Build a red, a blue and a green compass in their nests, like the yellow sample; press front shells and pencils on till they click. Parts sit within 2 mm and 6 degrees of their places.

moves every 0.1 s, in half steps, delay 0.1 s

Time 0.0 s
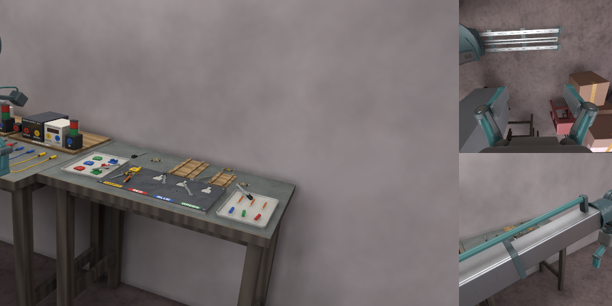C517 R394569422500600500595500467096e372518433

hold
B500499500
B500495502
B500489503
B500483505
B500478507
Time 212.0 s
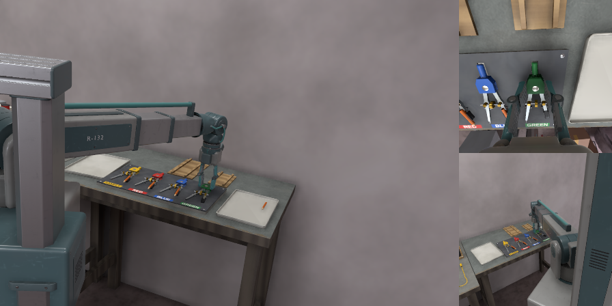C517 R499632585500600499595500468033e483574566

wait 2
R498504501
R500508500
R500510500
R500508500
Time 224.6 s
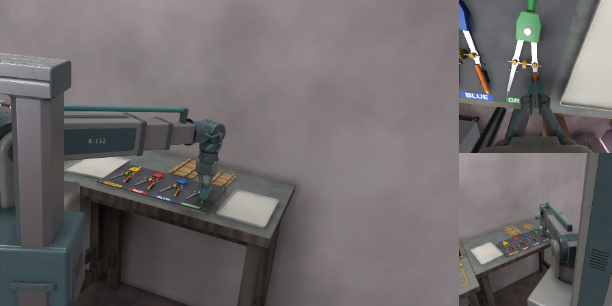C517 R497633561500600500599500487000e480574544

hold
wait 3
R500516500
R500506500
R500496500
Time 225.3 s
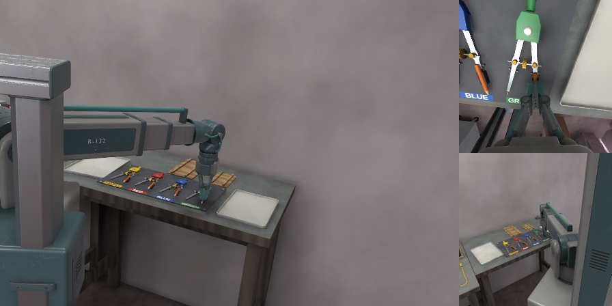C517 R497633561500600500599500487000e480574544

R500482500500500500540
R500464500500500500540
R500446500500500500540
R501434502500500500540
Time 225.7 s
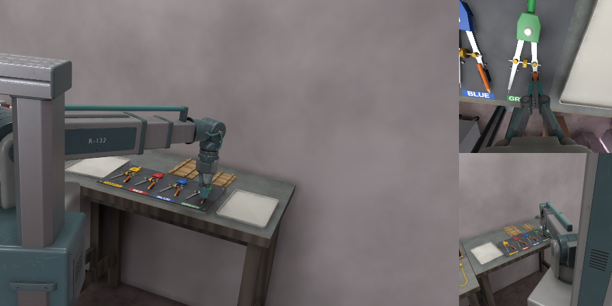C517 R497631561500600500599500487000e480572544

R502426503500500500540
R500430504500500500540
R501440506500500500540
R503462510500500500540
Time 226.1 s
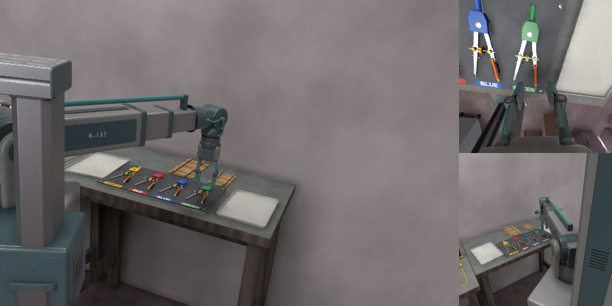C517 R497619562500600500599500487048e480562544

R504480511500500500534
R503492510
hold
R502498503
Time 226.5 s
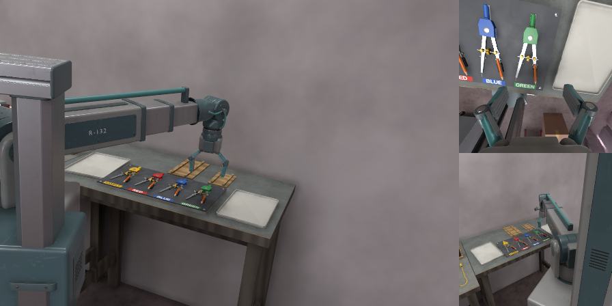C517 R498614564500600500599500487096e480558546

R501500502
hold
hold
hold
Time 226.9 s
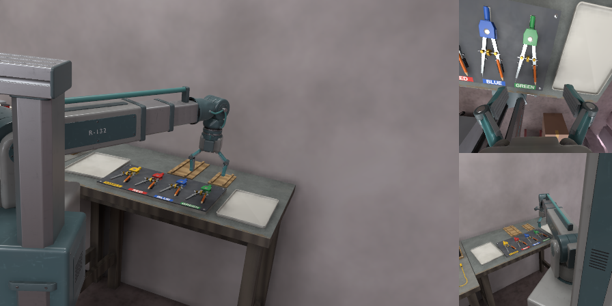C517 R498613564500600500599500487096e481558546

hold
hold
hold
hold
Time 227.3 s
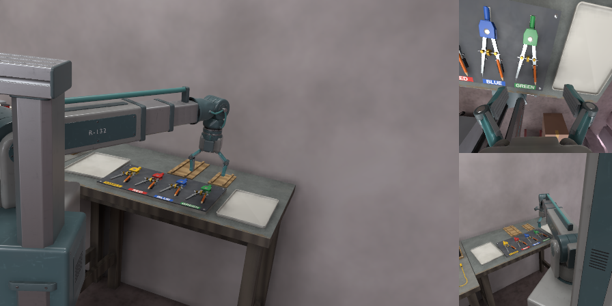C517 R498613564500600500599500487096e481558546

hold
hold
hold
hold
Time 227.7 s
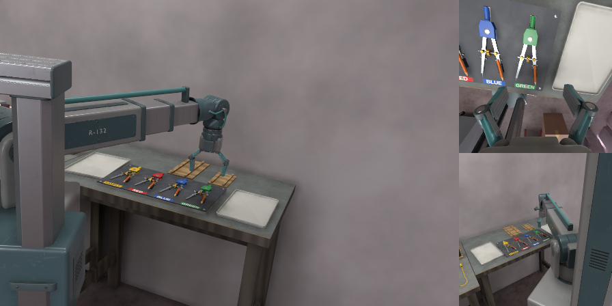C517 R498613564500600500599500487096e481558546

done
